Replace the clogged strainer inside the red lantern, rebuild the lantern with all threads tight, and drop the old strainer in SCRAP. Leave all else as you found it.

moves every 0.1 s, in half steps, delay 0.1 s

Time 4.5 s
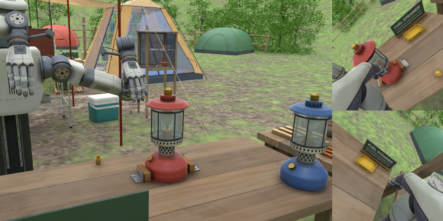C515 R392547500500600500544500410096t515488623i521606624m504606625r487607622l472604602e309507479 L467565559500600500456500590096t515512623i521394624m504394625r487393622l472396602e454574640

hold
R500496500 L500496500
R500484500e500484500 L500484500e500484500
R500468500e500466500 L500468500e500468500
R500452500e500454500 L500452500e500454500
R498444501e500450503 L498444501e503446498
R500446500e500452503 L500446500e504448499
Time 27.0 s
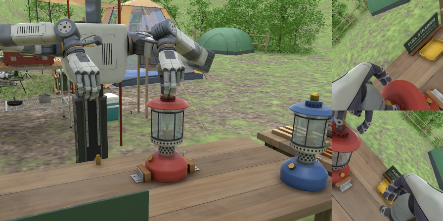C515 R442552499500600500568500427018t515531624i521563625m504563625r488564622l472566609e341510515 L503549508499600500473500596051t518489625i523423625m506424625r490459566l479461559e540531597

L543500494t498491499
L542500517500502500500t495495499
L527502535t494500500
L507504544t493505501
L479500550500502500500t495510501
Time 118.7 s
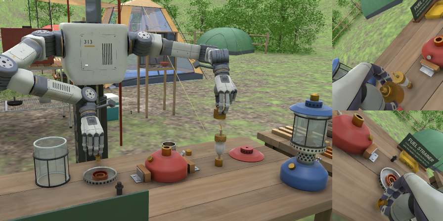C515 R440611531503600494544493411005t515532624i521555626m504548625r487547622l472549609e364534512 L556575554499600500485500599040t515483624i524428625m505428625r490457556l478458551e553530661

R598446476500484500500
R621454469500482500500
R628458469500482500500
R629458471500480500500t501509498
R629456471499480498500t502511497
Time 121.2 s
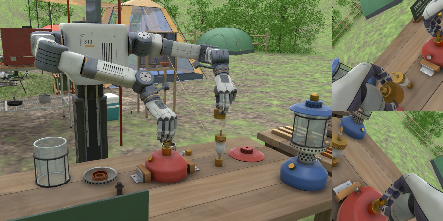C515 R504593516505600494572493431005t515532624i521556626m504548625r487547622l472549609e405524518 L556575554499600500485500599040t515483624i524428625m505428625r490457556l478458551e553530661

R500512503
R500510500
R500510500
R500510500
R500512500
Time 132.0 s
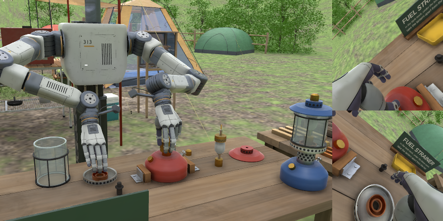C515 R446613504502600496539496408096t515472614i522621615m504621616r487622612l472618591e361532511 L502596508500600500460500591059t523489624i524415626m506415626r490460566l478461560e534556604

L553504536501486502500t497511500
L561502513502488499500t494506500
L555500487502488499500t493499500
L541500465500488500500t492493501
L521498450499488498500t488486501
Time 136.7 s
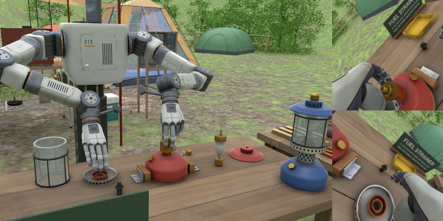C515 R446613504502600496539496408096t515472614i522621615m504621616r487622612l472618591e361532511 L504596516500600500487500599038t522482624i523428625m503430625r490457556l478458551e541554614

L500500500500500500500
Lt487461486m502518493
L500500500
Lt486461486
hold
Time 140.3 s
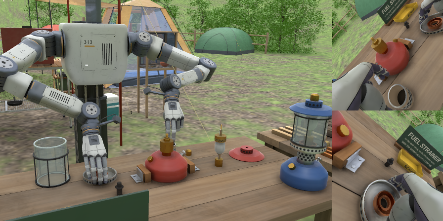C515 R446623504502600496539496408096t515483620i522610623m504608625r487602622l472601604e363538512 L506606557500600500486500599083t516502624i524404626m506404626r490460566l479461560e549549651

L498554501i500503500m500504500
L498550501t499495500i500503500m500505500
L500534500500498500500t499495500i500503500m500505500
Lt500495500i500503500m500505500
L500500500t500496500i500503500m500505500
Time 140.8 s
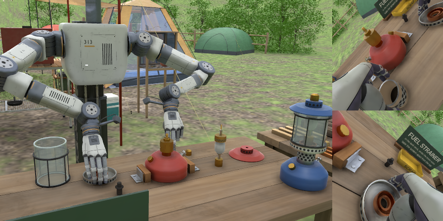C515 R446623504502600496539496408096t515483620i522610623m504608625r487602622l472601604e363538512 L506615557500600500484500599069t515494624i523409626m506412626r490460566l479461560e547553650

Lt500496500i500503500m500505500
Lt500496500i500503500m500505500
Lt500496500i500503500m500505500
Lt500496500i500503500m500505500
Lt500496500i500503500m500505500
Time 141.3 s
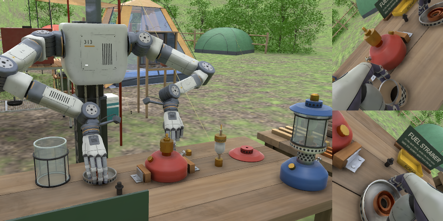C515 R446623504502600496539496408096t515483620i522610623m504608625r487602622l472601604e363538512 L506615557500600500484500599058t515489624i523413626m506419626r490460566l479461560e547553651

Lt500501500i500504500m500501500
hold
Li500504500
Li500504500
Li500504500
Li500505500
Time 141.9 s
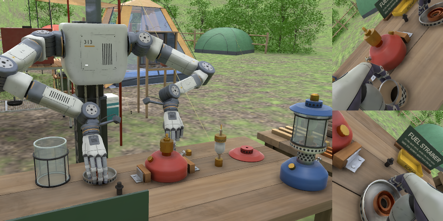C515 R446623504502600496539496408096t515483620i522610623m504608625r487602622l472601604e363538512 L506615557500600500484500599055t515490624i523421626m506420626r490460566l479461560e547553651

Lt500497500i500501500m500502500
Lt500491500i500503500m500505499r500500499l500500499
Lt501485499i500505499m500507498r500500497l501500497
Lt501484498i500507499
Lt501484498i499508498m500508498r500500497l501499497
Lr500500497
Lr500500497l500500498
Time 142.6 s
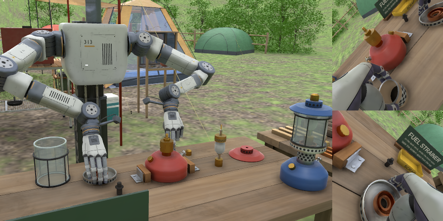C515 R446623504502600496539496408096t515483620i522610623m504608625r487602622l472601604e363538512 L506615557500600500484500599051t515488624i524421625m506422625r490460562l479460556e547553651

Ri499491503m499496500r502498501 Li499508499r500500497l500500498
hold
Lr500499497l500499498
hold
Rm500496501r500499500 L500492500
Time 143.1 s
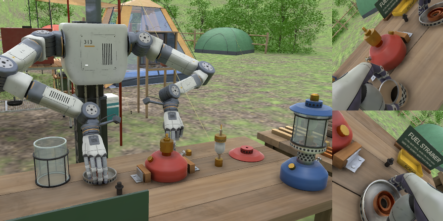C515 R446623504502600496539496408096t515483620i522609623m503607625r488603622l472601604e363538512 L506615557500600500484500599051t515488624i523421625m506422625r490459557l479459552e547553651

L500480500r499499499l500499498
L500458500
R500502500 L500440497
L501416487r500498499e514466485
L499398471501502502500
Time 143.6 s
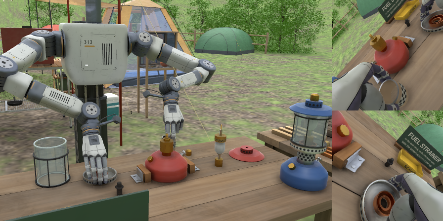C515 R446623504502600496539496408096t515483620i521609623m503608625r488603622l472601604e363538512 L506603557500600500484500599051t515488624i523421625m506422625r490458556l478458551e549549650

L497394441500504500500
L494406416500506500500
L493418399500508500500
L492426390500508500500
L493432387500508500500
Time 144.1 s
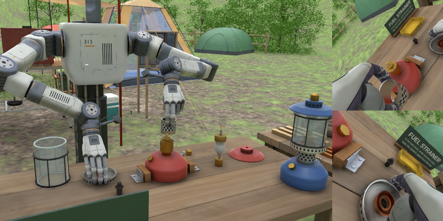C515 R446623504502600496539496408096t515483620i521609623m503608625r488603622l472601604e363538513 L505582539500600500489500599051t515488624i523421625m506422625r490457556l478458550e550546634

L492444390500508500500
L494484410498508501500e476494426
L497528438e482508461
L501546470
L500538490
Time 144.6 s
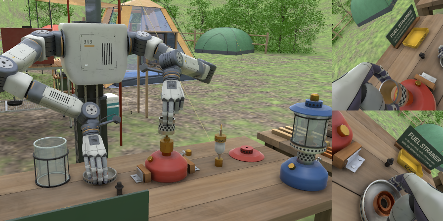C515 R446623504502600496539496408096t515483620i521609623m503608625r488603622l472601604e363538512 L504577517499600500494500600051t515488624i523421625m506422625r490457556l478458550e544545612

L501522502499500498500
hold
L500502500
hold
hold
L497502502499500491500
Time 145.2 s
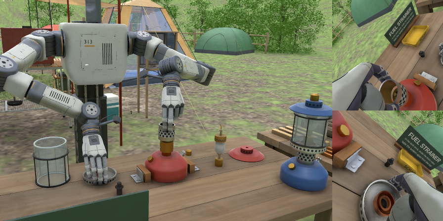C515 R446623504502600496539496408096t515483620i521609623m503608625r488603622l472601604e363538512 L504581516500600500494500600051t515488624i523421625m506422625r490457556l478458550e543547612

L494506505497500482500
L492510503498500484500
L497514500
L500516500
L500516500
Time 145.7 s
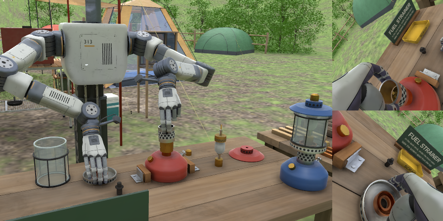C515 R446623504502600496539496408096t515483620i521609623m503607625r488603622l472601604e363538512 L503583517509600499494502600051t515488624i523421625m506422625r490457556l478458550e542548611

L500516500
L500516500
L500516500
L500516500
L500516500
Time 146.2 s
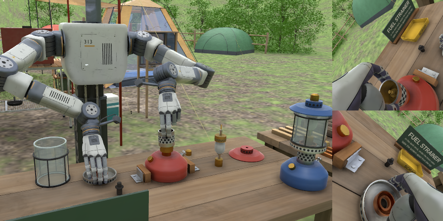C515 R446623504502600496539496408096t515483620i521609623m503608625r488603622l472601604e363538513 L503588517509600499494502600051t515488624i523421625m506422625r490457556l478458550e542550612

L500516500
L500516500
L500518500
L500516500
L500516500
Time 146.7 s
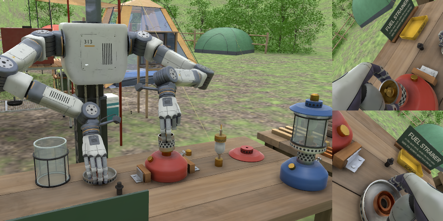C515 R446623504502600496539496408096t515483620i521609623m503607625r488603622l472601604e363538513 L503592517509600499494502600051t515488624i523421625m506422625r490457556l478458550e541552613

L500516500
L500518500
Rt500505501i500491503m501496500r499498500 L500518500
L498516501
hold
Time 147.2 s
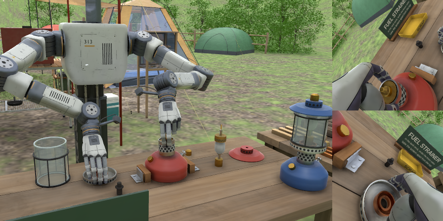C515 R446623504502600496539496408096t515483620i522609623m504607625r487603622l472601604e363538513 L504596517509600499494502600051t515488624i523421625m506421625r490457556l478458550e541553613

L497504500
hold
hold
hold
Lt501492500i500504500m500504500
Lt501500500i500501500m500501500
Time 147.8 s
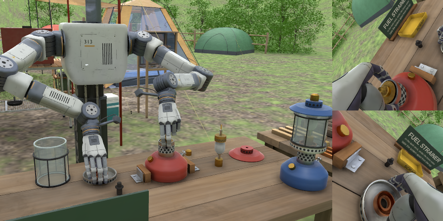C515 R446623504502600496539496408096t515483620i522609623m504607625r487602622l472601604e363538513 L503596517509600499494502600052t514488624i523421625m506421625r490457556l478458550e541554613

Lt500502500i500498500m500498500
R500500500t499505502i499492503r501498500 L500500500t500504500i500496500m500496500
R500492500 L501486502t501510500i500489500m500489500r500501502l500501501
R501482502 L506468501t501508500m500490500r500502505l501502505
R503464500 L521444505499498506500t501504500r500501504l500501504
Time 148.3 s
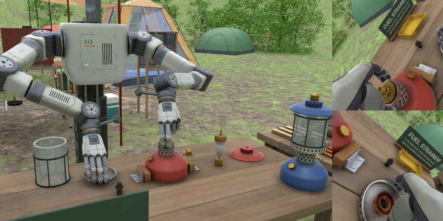C515 R446622504502600496539496408096t515482620i522608623m504607625r487602622l472601604e363537512 L504594517509600499494502600071t514497625i524411625m506411626r490458558l478459552e541553613

R510446500500498500500 L539428514499496516500r500502506l501502504e529460526
R528424505500494500500 L577432528498494528500l500501504
R547412510500490500500 L612446540498492538500r500501504l501501504
R574410518500486500500 L636460548497490547500
R591418521501482502500 L637466549496488550500r500500502
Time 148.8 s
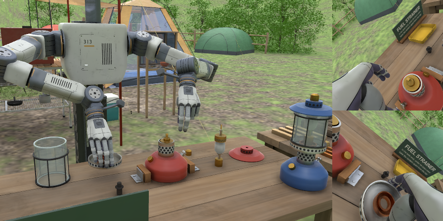C515 R453606505502600496544496410096t515482620i522608623m504607625r487602621l472601604e364530511 L520580523488599498489501599073t515498624i524409625m506409626r490460565l479461558e548546624

R601424521500480500500 L636468548493488549500
R603428520500480500500 L632474546493488549500
R604430521500480500500 L627500546492490547500
R608430523500478500500 L618532543492490543500
R612448525500478500500 L588582533493492532500
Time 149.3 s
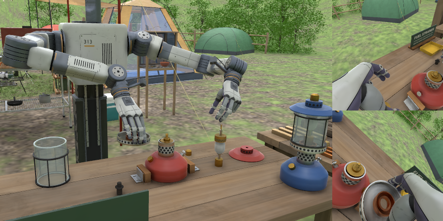C515 R478587511502600497558496419096t515482620i522608623m504607625r487602621l472601604e382520511 L552575535449586489480500598073t515497625i524409625m506409626r490460566l479461559e552542642

R614468524499478498500 L553614519497496520500e485544489
R600492519499480498500 L530632511498498511500e479550478
R579512514499484498500 L525626507499498508500e476550470
R547526510500490500500 L517608507499498506500
R521528505 L515580507499498506500
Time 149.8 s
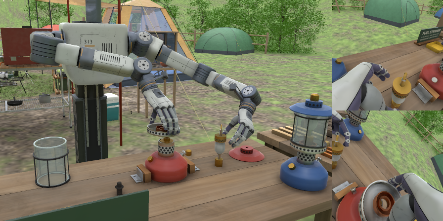C515 R504584517502600497572496430096t515482620i522608623m504607625r487602621l472601604e404519518 L564605539437576485476500597074t515497625i524409625m506409626r490460566l479461559e546556637

R503516500 L508540504
R497506500 L501514502
hold
hold
hold
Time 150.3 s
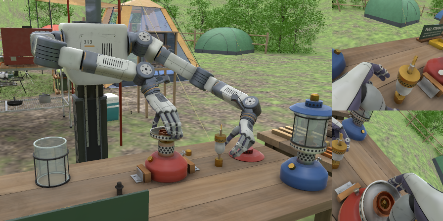C515 R504586517503600497572496430096t515482620i522608623m504607625r487602621l472601604e405520518 L565611540436575484475500597074t515497625i524409625m506409626r490460566l479461559e545558635

R500502497502500496500
R502504496507500490500 L500500500
R499506496507500490500
R500508497505500494500
R500510500
R501510502
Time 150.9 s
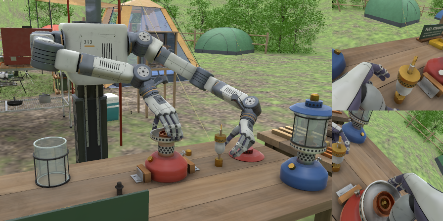C515 R504588516508600501572495430096t515482620i522608623m504607625r487602621l472601604e402523517 L565611540436575484475500597074t515497625i524409625m506409626r490460566l479461559e545558635

R500510500
R500510500
R500510500
R500510500
R500508500
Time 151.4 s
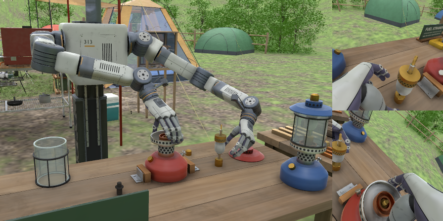C515 R504591516508600501572495430096t515482620i522608623m504607625r487602621l472601604e403524517 L565611540436575484475500597074t515497625i524409625m506409626r490460566l479461559e545558635

Rt498506501i500493502m499496501r501498501
R500500500
hold
hold
hold
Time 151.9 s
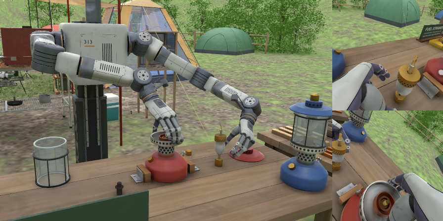C515 R505591516508600501572495430096t514482620i522607623m503606625r487602622l472601604e403524517 L565611540436575484475500597074t515497625i524409625m506409626r490460566l479461559e545558635

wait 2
Rt499505502i499496502m500497501r501499500l501499501 L489512495t500497500i500504500m500503500
Rt500502501i500498501m500499501l500501500 L479526491t500496500i500506500m500505500
Rt500500499i500501500m500501500r500501500 L470534489t500496500i500506500m500505500
R500498500t500498498i500503499m500503498r500503500l500503498 L470534489t500496500i500506500m500505500
R498488501t500496497i500505497m500505496r500505499l500505497 L470536492t500496500i500506500m500505500
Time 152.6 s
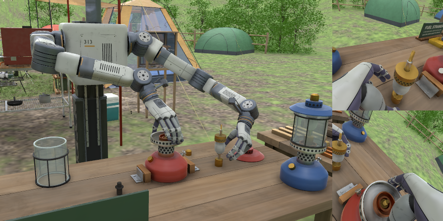C515 R504591516508600501572495430096t514480619i522609623m503608625r488603622l472602604e403524517 L561615538436575484475500597064t515494625i523416625m506414626r490460566l479461559e543561635

R497472500t502490494i499511492m500512492r500512494l500509494 L473532493t500496500i500505500m500505500
R482450496t499494497l500509494 L482520496t500496500i500505500m500505500
R462438488t500499499i499506496r500511494l500508494 L493508497499498498500t500496500i500505500m500505500
R423448479500502503500m501502499r500507496l500506495 Lt500496500i500505500m500506500
R390470471499502506500 L500498500500500500500t500496500i500505500m500506500
